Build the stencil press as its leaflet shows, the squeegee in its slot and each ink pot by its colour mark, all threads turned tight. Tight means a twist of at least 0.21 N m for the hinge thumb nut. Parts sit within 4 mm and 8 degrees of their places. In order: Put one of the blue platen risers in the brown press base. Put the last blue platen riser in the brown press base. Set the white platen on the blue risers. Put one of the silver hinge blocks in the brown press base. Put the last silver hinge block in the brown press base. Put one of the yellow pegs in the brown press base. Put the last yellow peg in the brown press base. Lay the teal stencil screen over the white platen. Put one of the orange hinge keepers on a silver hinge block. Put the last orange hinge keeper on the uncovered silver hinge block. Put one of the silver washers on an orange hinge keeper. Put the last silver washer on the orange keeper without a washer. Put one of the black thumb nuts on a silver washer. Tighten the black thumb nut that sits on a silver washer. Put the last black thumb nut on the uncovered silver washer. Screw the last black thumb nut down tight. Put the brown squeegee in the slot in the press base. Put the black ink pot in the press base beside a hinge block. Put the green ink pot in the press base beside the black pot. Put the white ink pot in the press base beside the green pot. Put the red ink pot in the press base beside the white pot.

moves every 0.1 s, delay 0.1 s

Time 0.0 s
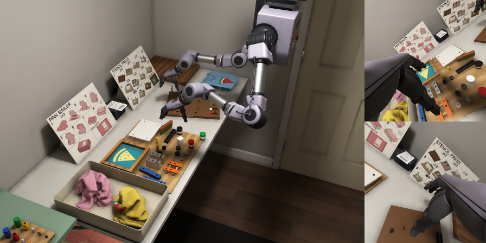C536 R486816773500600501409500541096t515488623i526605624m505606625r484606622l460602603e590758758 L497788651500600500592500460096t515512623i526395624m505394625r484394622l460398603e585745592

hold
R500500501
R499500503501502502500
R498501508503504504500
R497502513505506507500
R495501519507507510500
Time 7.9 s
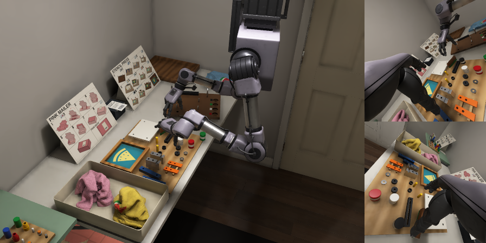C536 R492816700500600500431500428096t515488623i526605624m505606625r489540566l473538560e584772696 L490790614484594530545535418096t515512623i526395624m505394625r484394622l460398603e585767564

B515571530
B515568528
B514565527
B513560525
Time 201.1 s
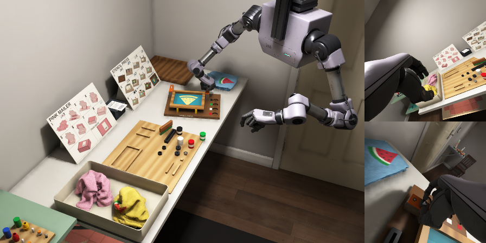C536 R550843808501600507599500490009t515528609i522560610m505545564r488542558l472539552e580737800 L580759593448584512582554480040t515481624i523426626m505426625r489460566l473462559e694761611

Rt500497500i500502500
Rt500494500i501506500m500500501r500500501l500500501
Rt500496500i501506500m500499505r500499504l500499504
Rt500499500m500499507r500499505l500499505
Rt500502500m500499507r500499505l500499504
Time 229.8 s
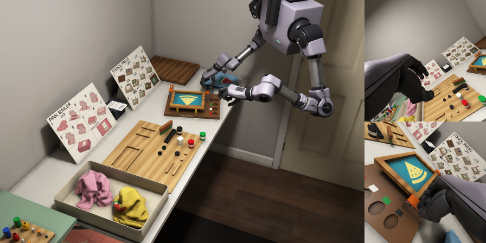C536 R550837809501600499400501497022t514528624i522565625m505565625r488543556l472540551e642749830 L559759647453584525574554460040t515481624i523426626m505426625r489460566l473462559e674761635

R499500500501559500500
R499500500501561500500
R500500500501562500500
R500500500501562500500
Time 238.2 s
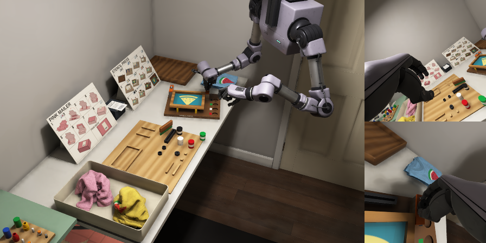C536 R549837809499600500557501582022t514528624i522564625m505565625r488543555l472540551e616770797 L559759648453584525574554460040t515481624i523426626m505426625r489460566l473462559e674761635

R501500499500503499500
Rt502512497i500495499m500493498
Rt502513496i500494498m500493497
Rt501510498i500495499m500495498
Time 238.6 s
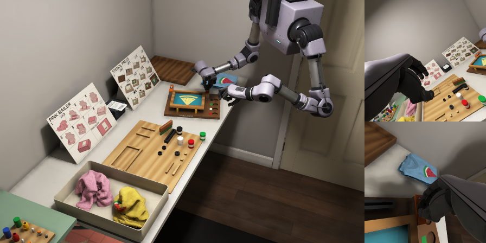C536 R549837809500600500562500578022t515528624i522564625m505565625r488543555l472540551e612770798 L559759648453584525574554460040t515481624i523426626m505426625r489460566l473462559e674761635

Rt500503499i500498499m500498499
Rt499500500i500501500m500501500
Rt499499500
Rm500501500
Rt500499500i500501500m500501500
Rt500497500i500503500m500503500
Rt500494500i501507500m500505500r500499503l500499502
Rt500495500r500498506l501498505
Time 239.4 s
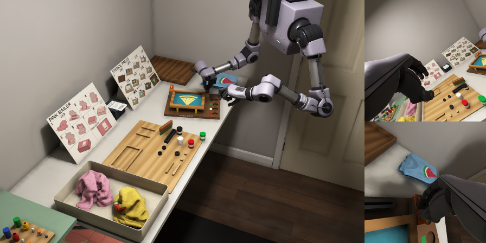C536 R550837809500600500562500578027t515525624i522567625m505568625r488543555l472540551e612770798 L559759647453584525574554460040t515481624i523426626m505426625r489460566l473462559e674761635

Rt500498500m500503500r500498507l501498506
R500500500500496500500i500501500r500498506l500499505
R500500500500476500500r500499504l500500504
R500501500500453500500r500500503
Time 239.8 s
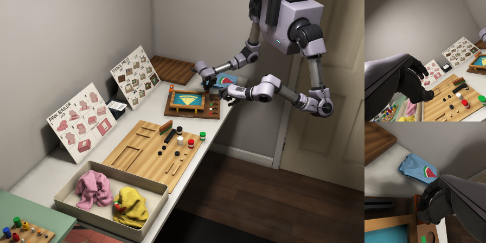C536 R549837809500600500561500580037t515521624i523573625m505572625r489540563l473538557e613770798 L559759647453584525574554460040t515481624i523426626m505426625r489460566l473462559e674761635

R502501499500440500500r500500502
R501500500500438501500
R500499500500436501500
R501499500500438501500
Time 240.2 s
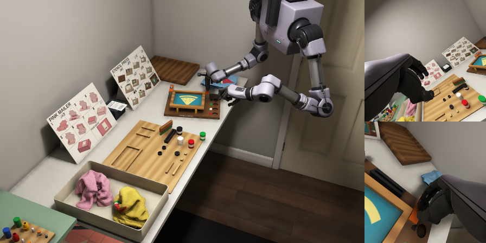C536 R549837809501600500490501600036t515521624i523573625m505572625r489540566l473538559e630768799 L559759647453584525574554460040t515481624i523426626m505426625r489460566l473462559e674760635

R501499500500437501500
R501500500500437501500
R500500500499437501500
R500499500498439501500
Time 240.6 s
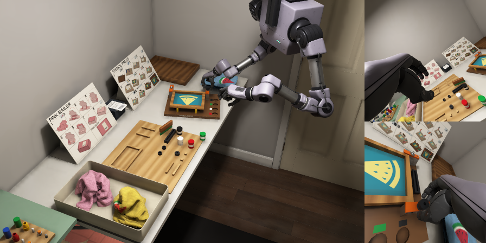C536 R550837809501600501417500555036t515521624i523573625m505572625r489540566l473538559e643758814 L559759647453584526574554460040t515481624i523426626m505426625r489460566l473462559e674760635

R501498500498446501500
R501498500499455501500
R500499500499459501500
R499500501499461500500
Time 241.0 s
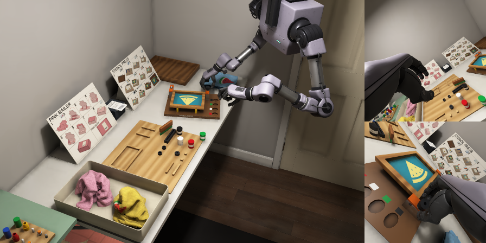C536 R550837809500600501402500481036t515521624i523573625m505572625r489540566l473538559e641747832 L559759648453584525574554460040t515481624i523426626m505426625r489460566l473462559e674760635

R499500502500461500500
R500499500500462499500
R500499500499461499500
R499499500499459499500
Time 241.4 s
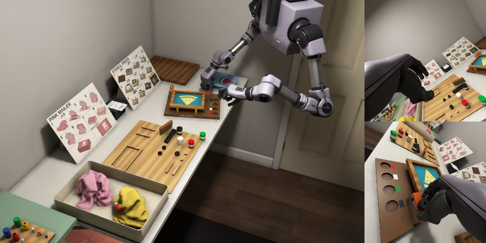C536 R550838809500600501425501433036t515521624i523573625m505572625r489540566l473538559e629739844 L559759647453584525574554460040t515481624i523426626m505426625r489460566l473462559e674761635

R499498499499459499500
R500498499499453499500
R499498500499445499500
R499499500499438499500
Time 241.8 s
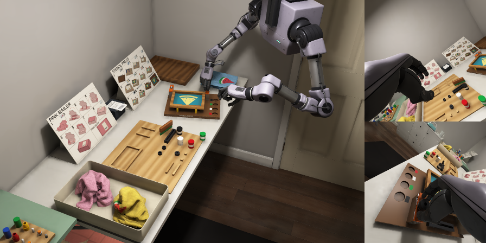C536 R550838809499600501476501403036t515521624i523573625m505572625r489540566l473538559e614737847 L559759648453584525574554460040t515481624i523426626m505426625r489460566l473462559e674761635

R499499499500438499500
R500499500500437499500
R499499500501437498500i500499500
R499499500501453498500t500504500i500496500m500496500
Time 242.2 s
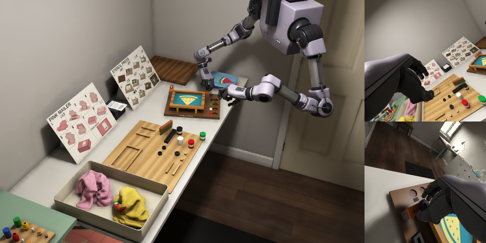C536 R550837809498600500550501413036t515521624i523573625m505572625r489540566l473538559e603750835 L559759648453584525574554460040t515481624i523426626m505426625r489460566l473462559e674761635

R499499499501477498500t500508500i499493500m500492500
Rt500505500m500495500
Rt500499500i499494500m500495500
Rt501502500i500499500m500499500
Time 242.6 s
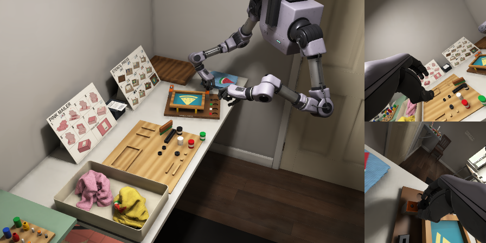C536 R550837809500600500587500451026t515526625i522567626m505566625r489540566l473538559e599757824 L559759648453584525574554460040t515481624i523426626m505426625r489460566l473462559e674761635

Rt501507498i500498499m500497499r500500499l500500499
Rt501510498i500498499m500497498r500500497l500500497
Rt501509498i500496499m500496498
R501500499500515500500t500509498m500495498r500500497
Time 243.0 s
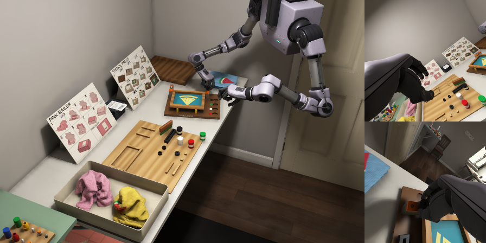C536 R550837809500600500587500451023t515527624i522565625m505565625r489540564l473538557e599757824 L559759648453584525574554460040t515481624i523426626m505426625r489460566l473462559e674761635

R501500499500539501500t500510498i500495499r500500497l500500498
R501500500500556501500t500511498m500495499l500500498
R501500500499562500500t501513497i500495499r500500497l500500498
R500500499499563500500t502514496i500495498m500493497l500501498
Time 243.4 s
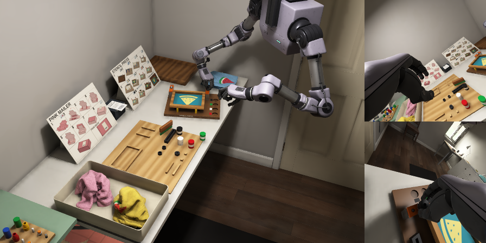C536 R550837809500600501548501412022t514527624i522564625m505565625r489540561l473538555e603750834 L559759648453584526574554460040t515481624i523426626m505426625r489460566l473462559e674760635

R500500499499563501500t503514496i500494498m500493497r500501497l500501498
R500500500499558501500l500501498
R500500500499549501500m500493498r500501498l500501498
R500501500500545501500
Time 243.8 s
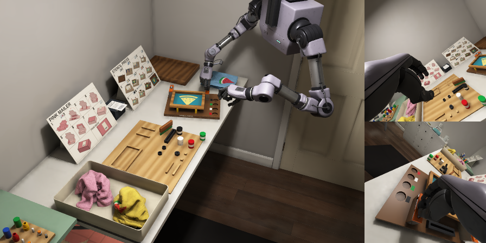C536 R550837809501600501466501406021t515528624i522564625m505565625r488541558l473539552e613737847 L559759647453584526574554460040t515481624i523426626m505426625r489460566l473462559e674760635

R500500500500541501500
R500500500500540501500t501513497r500501499l500501499
R500500500500539501500
R500500500500538501500
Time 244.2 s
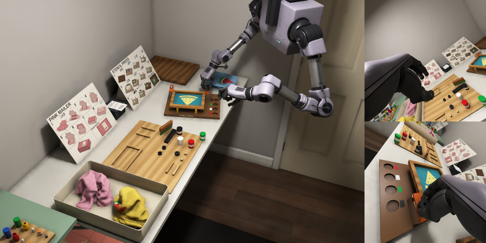C536 R550837809501600500424501435021t515528624i522565625m505565625r488541557l472540551e628739844 L559759647453584525574554460040t515481624i523426626m505426625r489460566l473462559e674760635

R500500500501538501500
R500500500501539501500
R500501500501542501500
R500501500501549501500
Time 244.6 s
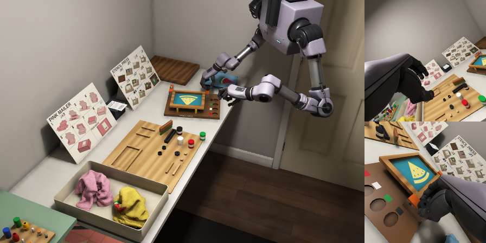C536 R550837809501600499401501490021t515529624i522565625m505565625r488542556l472540550e640747832 L559759647453584525574554460040t515481624i523426626m505426625r489460566l473462559e674761635

R500500500501558500500
R500500501501562500500
R500500501501562500500
R500500501501562500500
